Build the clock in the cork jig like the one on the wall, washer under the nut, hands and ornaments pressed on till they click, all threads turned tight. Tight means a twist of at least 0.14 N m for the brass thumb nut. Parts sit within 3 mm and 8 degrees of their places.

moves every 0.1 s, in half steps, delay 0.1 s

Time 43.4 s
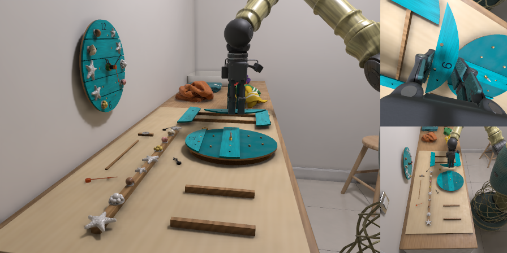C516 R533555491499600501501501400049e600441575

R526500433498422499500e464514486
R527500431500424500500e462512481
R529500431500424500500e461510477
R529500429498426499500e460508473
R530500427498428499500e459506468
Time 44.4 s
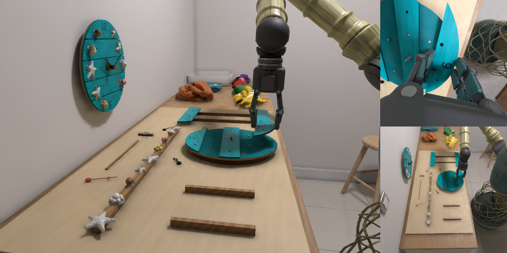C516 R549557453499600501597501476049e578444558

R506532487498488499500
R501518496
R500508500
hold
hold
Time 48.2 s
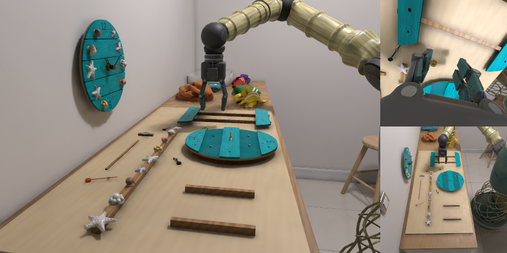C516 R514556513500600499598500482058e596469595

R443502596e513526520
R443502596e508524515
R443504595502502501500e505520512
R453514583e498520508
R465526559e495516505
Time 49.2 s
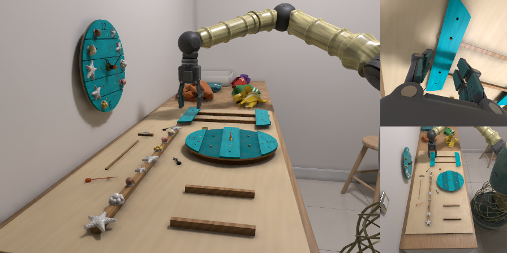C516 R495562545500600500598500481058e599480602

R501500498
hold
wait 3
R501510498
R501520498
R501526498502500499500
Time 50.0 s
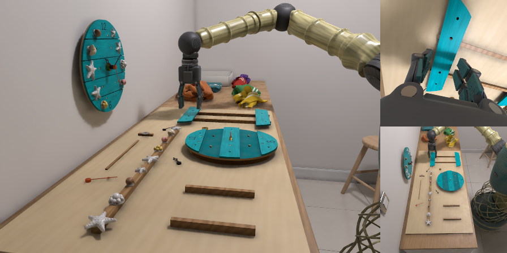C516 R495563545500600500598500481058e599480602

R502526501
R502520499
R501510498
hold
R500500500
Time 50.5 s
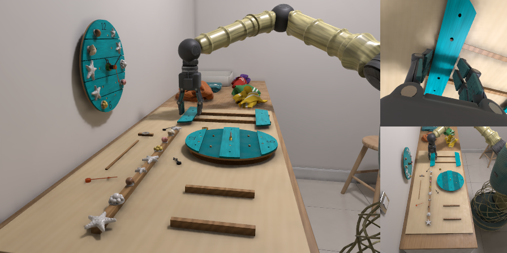C516 R495569545501600501598500481058e597481601

R500498500500502500486
hold
hold
hold
hold
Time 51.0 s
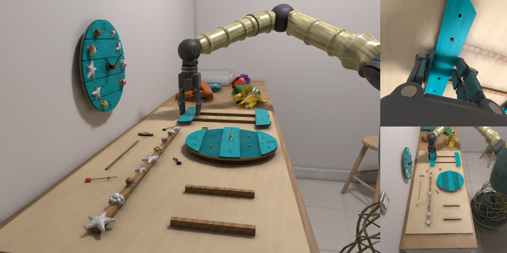C516 R495569545501600501598500480049e597480601

R501500498500500500494
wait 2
R501482498
R501464496e508494502
R503440482500512500500e507484498
R507430465500528500500
R512444441500546500500
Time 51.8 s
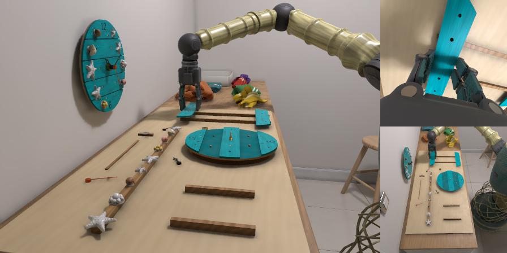C516 R495562544500600500597500477049e598479601

R514470423501560498500
R514490419501570498500e477458463
R513498421500574500500e475462462
R514498425500578500500e477460461
R514498425500580500500e478454457
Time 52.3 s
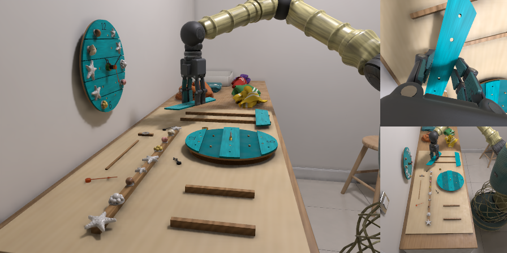C516 R499555525501600501570500429049e594467592

R514498425500582500500e478454453
R513498429500582500500
R512498431498582499500
R512498431498582499500e483450441
R512500431500584500500e482450437
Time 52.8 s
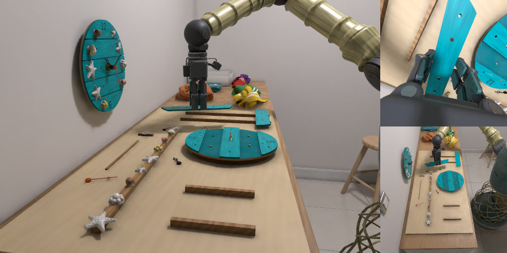C516 R502554505501600500502500400049e588453578

R510498430500584500500e483448431
R512498431500582500500e485446424
R513498429500582500500e489446418
R513498429500580500500e490446413
R513498429500580500500e491448409
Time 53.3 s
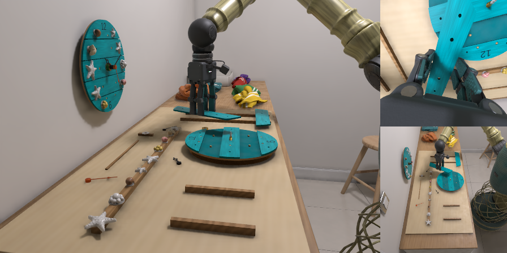C516 R505555486500600500432500427049e583439558

R514498425500578500500e493450403
R513500421500574500500e495454397
R514506419500570500500e494460393
R513514421500564500500e493468395
R510528441500550500500e487484416
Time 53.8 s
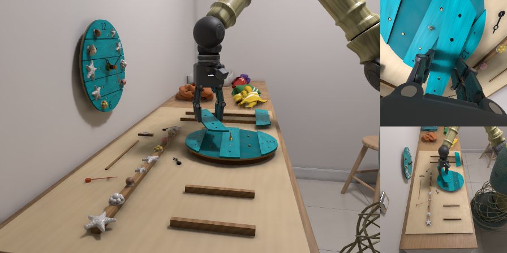C516 R509555466500600500401500489049e581426531

R507538465500532500500e482498443
R504534486500516500500e484506473
R501518498e492506492
R500506500e498502501
Re499500502
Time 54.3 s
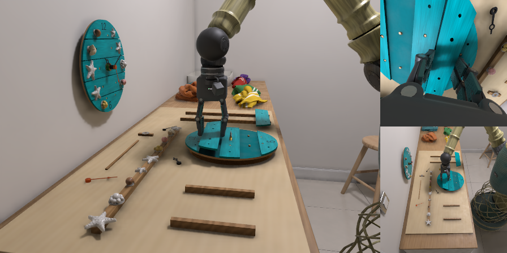C516 R511563457500600501401500516049e578425517

hold
hold
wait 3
R502508499499500502500
R505514497
R505516497
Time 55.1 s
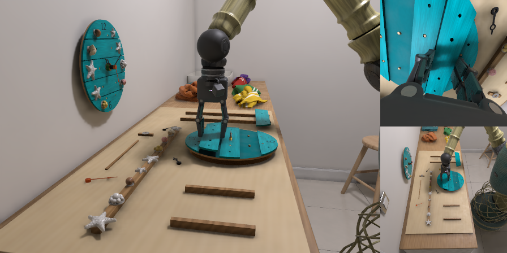C516 R511564457499600500401499516049e578425516

R501510498
R500508500
R500504500
R500502500
hold
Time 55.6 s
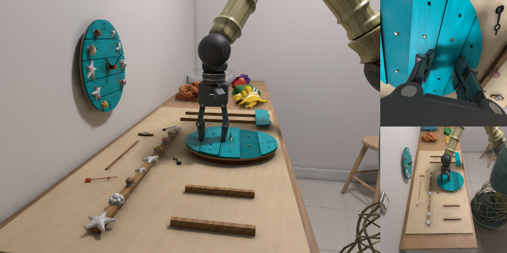C516 R511566456499600500401499516049e577425515

hold
R500502500500498500510
R500502500500498500509
hold
hold
R501490498
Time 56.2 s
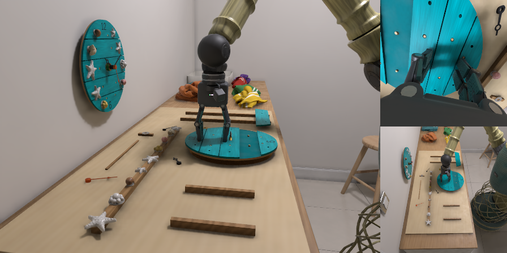C516 R511567457500600500401500515058e576426515

R500476500
R509462513500490500500
R526454534500474500500e537486564
R538460552500456500500e542494592
R545480562500440500500e536508605
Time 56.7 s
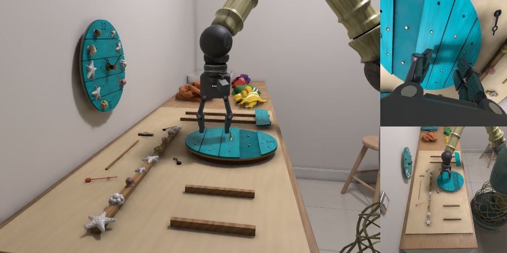C516 R514559460499600500400499506058e582423522

R547496564500432500500e531520608
R545500562500428500500e529528609
R545500562501424498500e529534607
R544500560501422498500e530540603
R541500557501422498500e533546602
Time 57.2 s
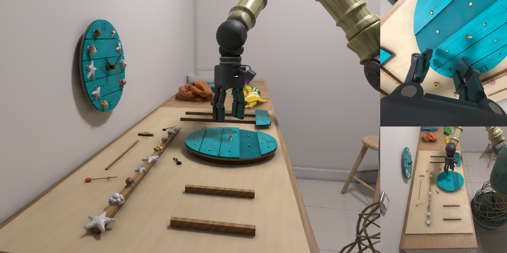C516 R526557477499600499416499446058e591428551

R541500555500420500500e536550599
R541500555500420500500e537554593
R539500554502420501500e540556591
R539500554502418501500e541560586
R539502554501418498500e544562582
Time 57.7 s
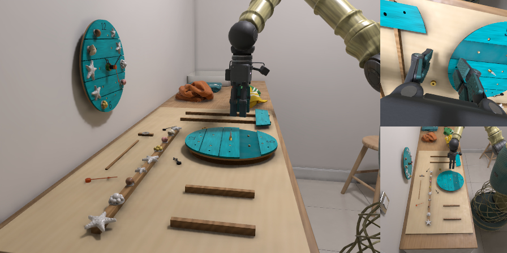C516 R536557492499600499475499403058e601442578

R539500554501418498500e549566579
R541500555502420501500e552570576
R541500557502420501500e556574575
R543500557502422501500e559580572
R542500559501424498500e564588569
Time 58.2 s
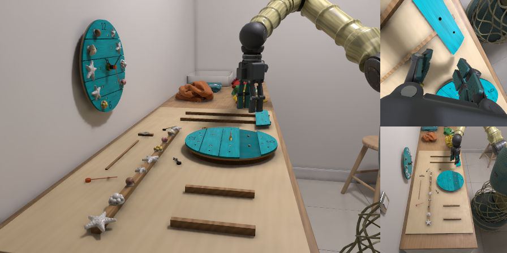C516 R547557508499600499548500412058e616462600

R544500559501424498500e567600568
R541502555502434501500e561604558
R535502547502450501500e550598545
R529502539502462499500e538596535
R526504536502466499500e530614533
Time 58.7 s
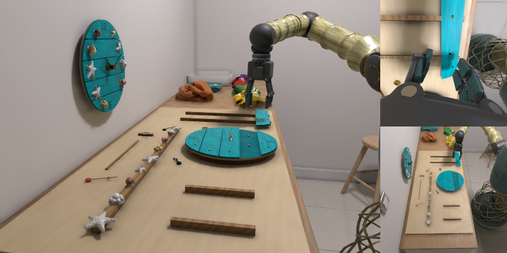C516 R558557523499600499590500457058e633490618

R524516533502470499500e525630530
R523526531501476498500
R513524520501486498500
R506514508
R502506501
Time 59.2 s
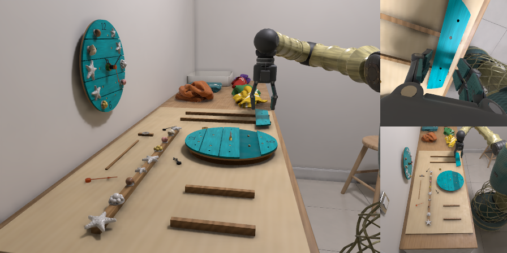C516 R564561531500600499598500481058e640521624

R501502498
hold
R501500498
R501500498
hold
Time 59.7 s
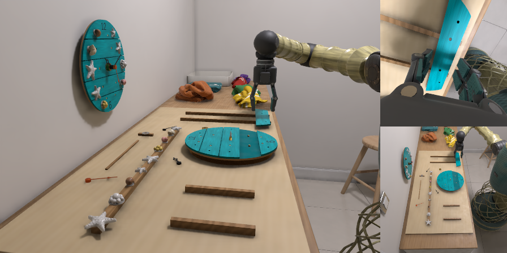C516 R564562532500600500598500481058e640521624

hold
R500510500
R500520500502502501500
R500528500
R500528500
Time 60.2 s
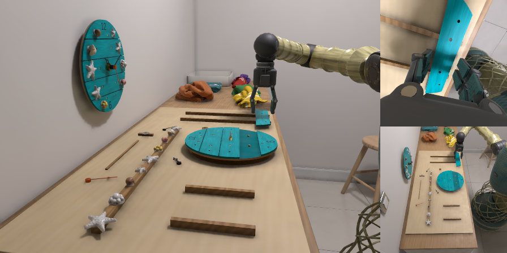C516 R564565532500600501598500480058e640522624

R500520500
R500510500
hold
hold
R500500500500500500486
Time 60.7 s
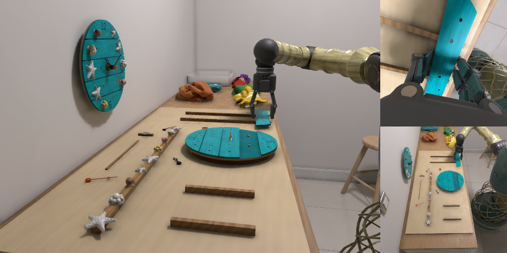C516 R564569532500600501598500480058e640525624

hold
hold
R501498498
hold
R501498498500500500494
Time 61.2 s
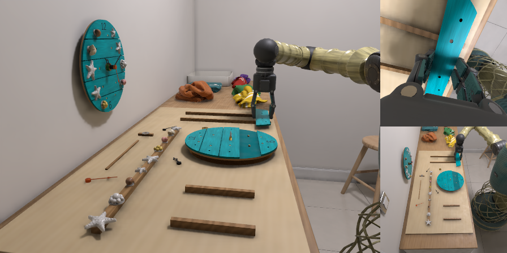C516 R564569532500600501598500480049e640525624

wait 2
R500484500
R499464496
R493440479e475428491
R486428459e457396484
R477442432e435366472
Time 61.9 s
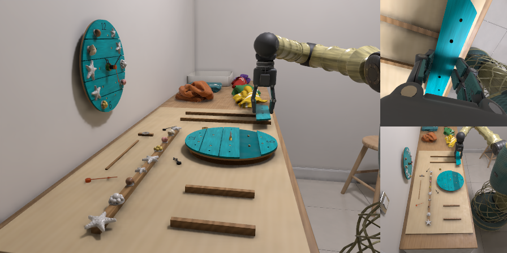C516 R564563531500600501598500480049e639519624

R473472416e424360459
R470492411500498500500e417368447
R467498408e411382437
R466500402498498501500
R464500395
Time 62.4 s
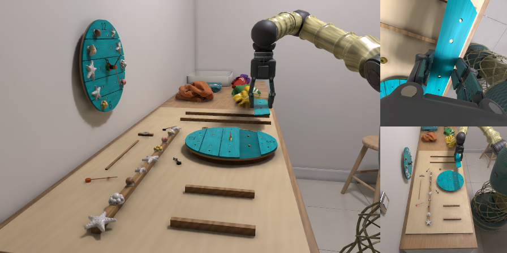C516 R556555509500600502598500481049e617482611

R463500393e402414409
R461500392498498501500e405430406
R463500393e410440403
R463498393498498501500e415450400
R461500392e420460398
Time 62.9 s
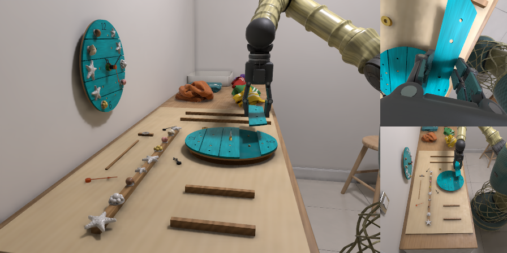C516 R547555483500600501599500483049e591459585

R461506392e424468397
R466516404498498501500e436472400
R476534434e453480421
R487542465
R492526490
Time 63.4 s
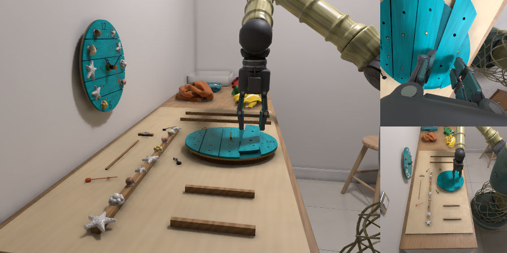C516 R538559454500600501599500485043e572451558

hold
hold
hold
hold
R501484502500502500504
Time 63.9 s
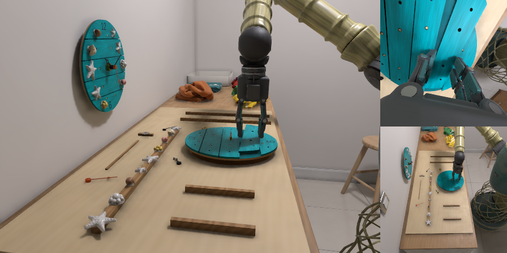C516 R537562453499600500599501485043e570451556

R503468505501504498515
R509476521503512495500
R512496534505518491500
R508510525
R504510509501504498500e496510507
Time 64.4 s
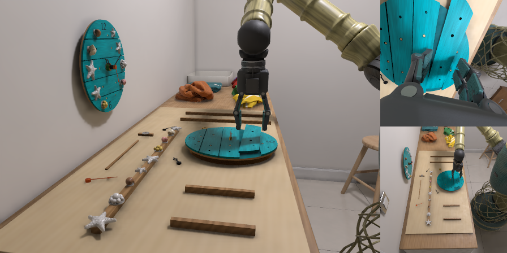C516 R539558457503600501597497477058e574449559

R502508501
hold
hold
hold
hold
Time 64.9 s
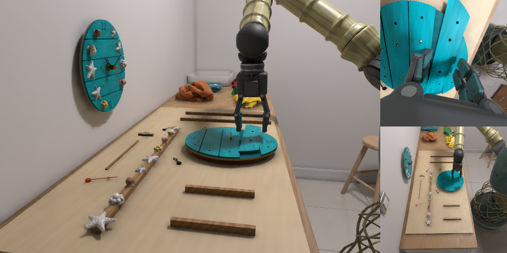C516 R539560458504600501597497475058e573451560

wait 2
R500508500499500502500
R501518498498500506500
R501524498
R502524501499500504500
R500518500
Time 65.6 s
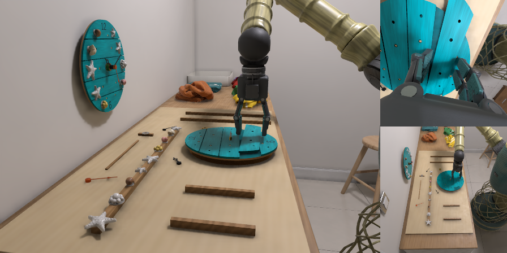C516 R539563458501600501597499475058e573451560

R500510500
hold
hold
R500500500500500500486
hold
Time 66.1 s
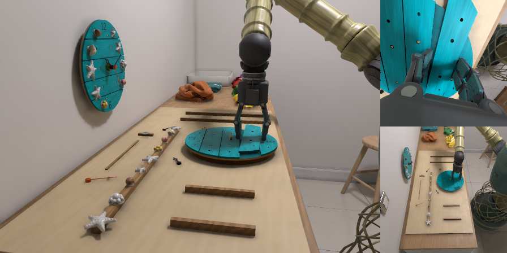C516 R539566458500600500597500475058e572451559

hold
hold
hold
R501498498502500501494
hold
R501500498500500500500
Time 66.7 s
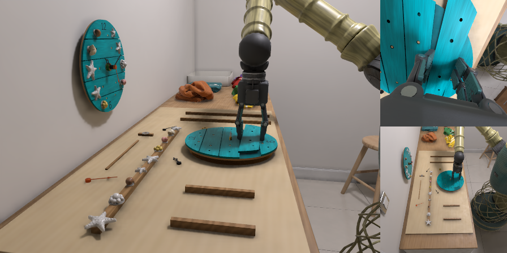C516 R539566458500600501597500475049e572451559

hold
R501498502
R502484501
R499468496e511494507
R493454481500492500500e507492498
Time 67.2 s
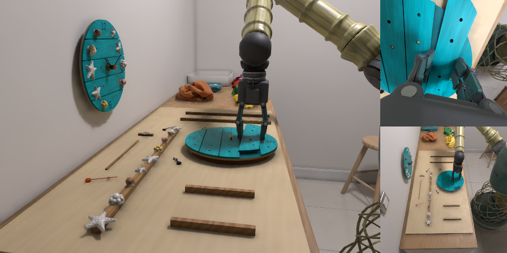C516 R539565458500600501597500475049e573450559

R488454468500486500500e498490483
R489492470500486500500e485498477
R495532482499490502500e476512481
R497538495
R500520500
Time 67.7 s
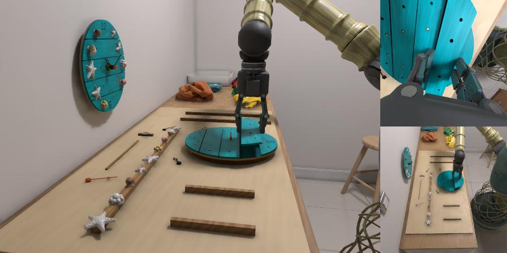C516 R537560453500600501599500484049e571450556

R502506499
hold
hold
R500500500
hold
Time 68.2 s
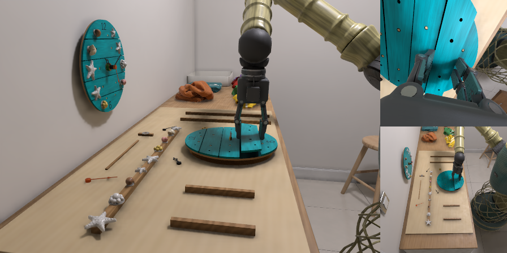C516 R537563453499600500599501484049e570451555

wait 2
R498506499
R496514499
R496514499
R498510499
R502506501
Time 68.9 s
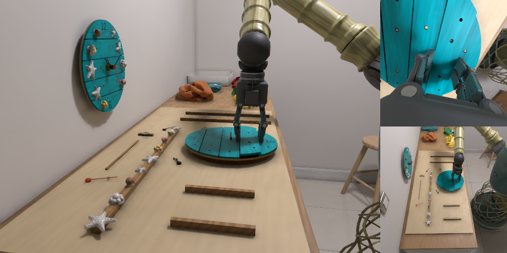C516 R536566453499600500599501484049e568452555

R502506499
hold
hold
R500502500
R500500500500500500510
R500500500500500500508
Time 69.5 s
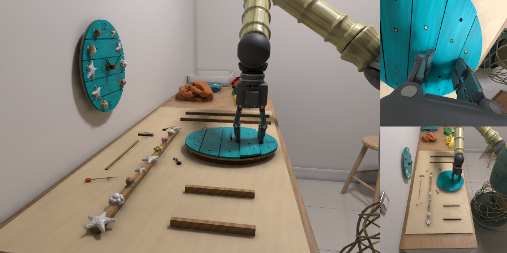C516 R536566453499600500599501484049e568452554

hold
hold
hold
hold
R498484499
R493468502500502500497
